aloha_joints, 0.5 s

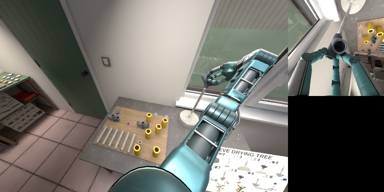R joints 39 80 51 20 -81 -146, 671 -322 465, 49 40 -77, -61 79 2, 17, tips 0 -35 157, 7 4 153, -7 4 153. Torso joints 691. Base. Head 8 43. Camera 112 11 791, 72 10 -68, 14 -99 0
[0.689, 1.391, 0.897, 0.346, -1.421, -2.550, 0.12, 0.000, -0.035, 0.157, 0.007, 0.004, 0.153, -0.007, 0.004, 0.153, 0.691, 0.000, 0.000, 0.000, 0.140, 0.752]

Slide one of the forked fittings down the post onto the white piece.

[0.689, 1.275, 0.977, 0.349, -1.387, -2.562, 0.02, 0.000, -0.020, 0.154, -0.001, -0.001, 0.149, -0.001, 0.000, 0.150, 0.691, 0.000, 0.000, 0.000, 0.142, 0.753]
